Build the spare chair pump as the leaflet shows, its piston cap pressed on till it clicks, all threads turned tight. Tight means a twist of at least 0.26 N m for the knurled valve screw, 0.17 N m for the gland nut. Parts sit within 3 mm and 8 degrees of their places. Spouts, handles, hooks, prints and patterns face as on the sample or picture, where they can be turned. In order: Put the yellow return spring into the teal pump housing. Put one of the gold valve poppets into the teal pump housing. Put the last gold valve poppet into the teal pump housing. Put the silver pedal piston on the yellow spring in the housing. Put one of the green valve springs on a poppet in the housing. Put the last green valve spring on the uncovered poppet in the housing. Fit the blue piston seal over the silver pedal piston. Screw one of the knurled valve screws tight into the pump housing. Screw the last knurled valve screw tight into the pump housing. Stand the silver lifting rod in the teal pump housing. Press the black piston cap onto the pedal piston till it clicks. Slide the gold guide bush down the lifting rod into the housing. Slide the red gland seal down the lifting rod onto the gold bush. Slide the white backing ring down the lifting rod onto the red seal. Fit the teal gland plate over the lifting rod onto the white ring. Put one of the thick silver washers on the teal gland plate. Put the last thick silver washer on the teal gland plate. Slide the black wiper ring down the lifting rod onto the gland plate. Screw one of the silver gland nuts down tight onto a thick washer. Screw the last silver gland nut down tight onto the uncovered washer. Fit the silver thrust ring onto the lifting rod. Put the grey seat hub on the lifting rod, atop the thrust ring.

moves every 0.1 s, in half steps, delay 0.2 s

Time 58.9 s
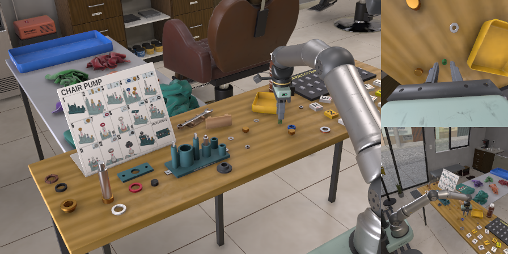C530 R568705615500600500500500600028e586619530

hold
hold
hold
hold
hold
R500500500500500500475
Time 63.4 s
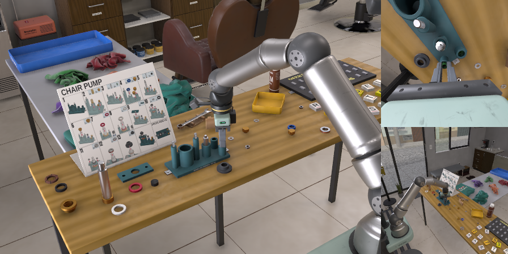C530 R511700564500600500500500600012e561598503

hold
hold
R501496501
R507488504500498500500
R523484514500492500503
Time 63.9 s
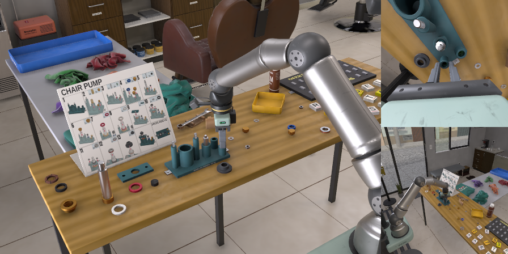C530 R511700565500600500500500600022e561598503

R543486527500484500500
R562492540500478500504
R579498550500474500500
R588502556500470500503
R589504557500468500500
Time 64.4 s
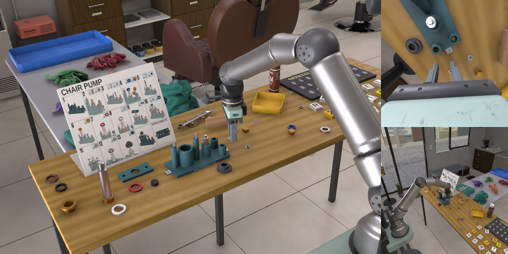C530 R522697571500600500486500599029e567597505

R589504557500468500503
R592504557500470500500
R590506556501470499504
R590508556501468499500
R589510557500468500503
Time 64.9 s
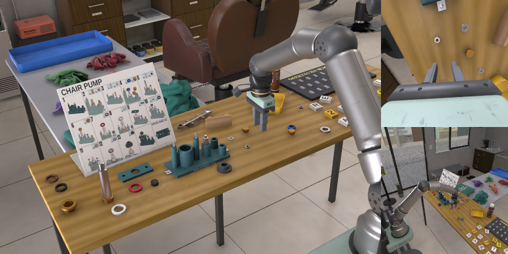C530 R548698587500600500458500591039e580598513

R589510557500470500500
R580514552500472500503
R568516542500476500500
R550516531500482500500
R529514519500490500500
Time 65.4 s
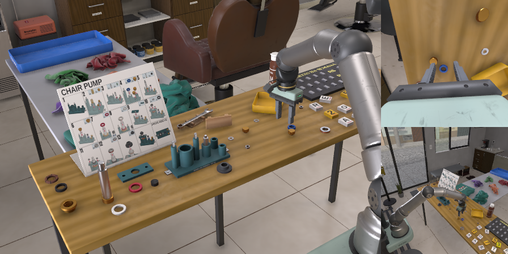C530 R571701602500600500434500575045e593605521

R513510510
R506506503
R501500501501500499500
R500500500
hold
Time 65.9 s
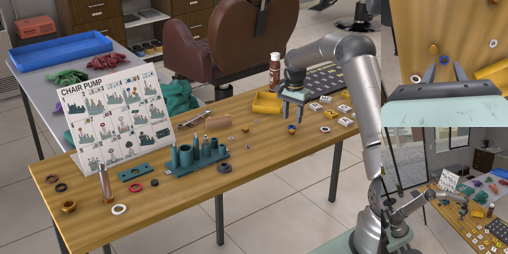C530 R577704605500600500429500571045e597609525

hold
hold
R499506499
R500514497
R500524497499498501500
R501530499499498501497
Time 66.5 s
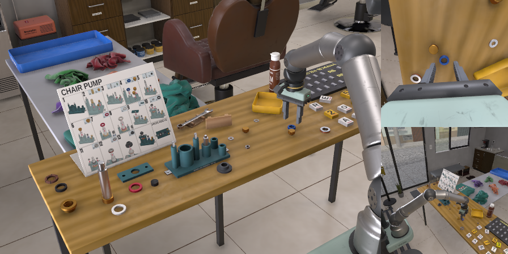C530 R577704605500600500429500571045e597609525

R500528500
R500518500
R500508500
hold
hold
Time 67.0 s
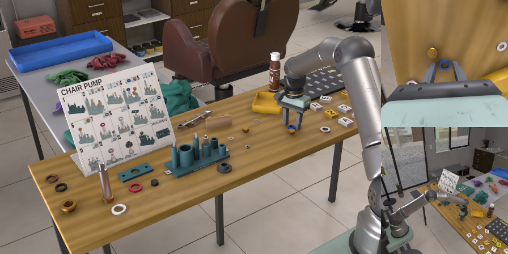C530 R577711605500600500428500570042e597611527

hold
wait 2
R500500500500500500460
R500500500500500500460
R500500500500500500472
hold
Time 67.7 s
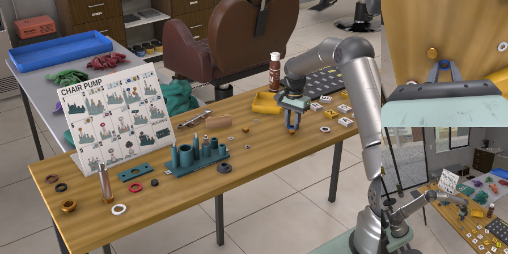C530 R577711605500600500429500570027e597612527

R500494500
R500484500
R493470496
R483454492
R466444481
R444442469
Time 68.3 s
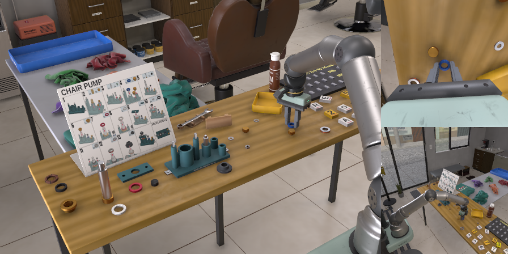C530 R577708605500600500429500570027e597610526

R425448459
R417458457
R413468455
R411476454
R410480453
